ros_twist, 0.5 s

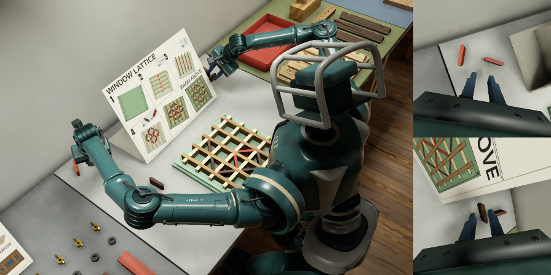R 589 -282 61, 50 3 -86, 86 -9 50, 27. L 628 317 75, 31 -18 -93, -53 -85 -2, 26. Base. Camera -211 802 1161, 41 -53 -74, -80 -60 -1

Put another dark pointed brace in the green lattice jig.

right_twist: {linear: {x: 0.000, y: 0.000, z: 0.000}, angular: {x: 0.00, y: 0.00, z: 0.00}}
right_gripper: {position: 0.027}
left_twist: {linear: {x: 0.128, y: 0.056, z: -0.025}, angular: {x: -0.10, y: -0.10, z: 0.09}}
left_gripper: {position: 0.026}
cmd_vel: {linear: {x: 0.000, y: 0.000}, angular: {z: 0.000}}
